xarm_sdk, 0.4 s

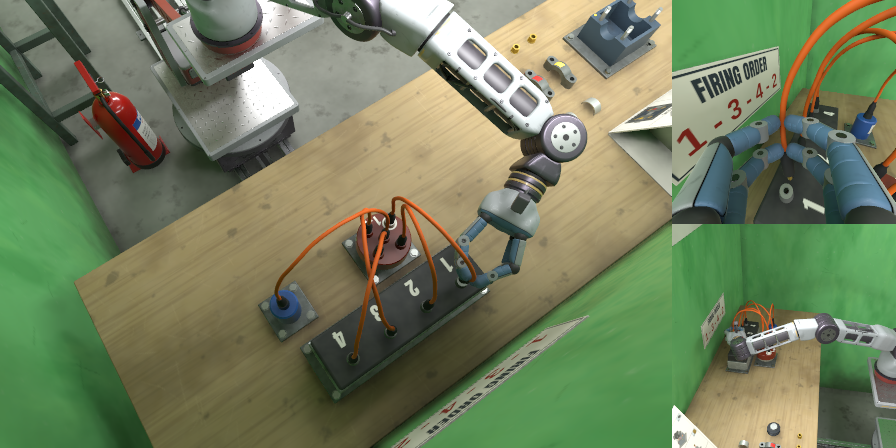R 1121 19 206, 38 -88 -29, -92 -39 -1, 3, tips 18 -11 145, 18 8 144, -18 10 145, -18 -8 145. Base. Camera 1145 -248 926, -29 18 -94, 56 83 -2
arm.set_servo_cartesian([1120.6, 19.0, 206.2, -178.5, -73.1, -68.3])
arm.set_gripper_position(21)
arm.move_thumb(18.4, -11.0, 144.8)
arm.move_index(18.4, 8.2, 144.4)
arm.move_middle(-18.4, 9.6, 144.9)
arm.move_ring(-18.4, -7.9, 144.9)
base.move(0.0, 0.0, 0.0)

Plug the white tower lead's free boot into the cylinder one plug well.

arm.set_servo_cartesian([1117.8, 26.1, 203.0, -170.4, -76.6, -76.1])
arm.set_gripper_position(0)
arm.move_thumb(18.4, 9.6, 134.3)
arm.move_index(18.4, -20.8, 127.3)
arm.move_middle(-18.4, -19.7, 127.4)
arm.move_ring(-18.4, 20.5, 127.4)
base.move(0.1, 0.0, 0.0)
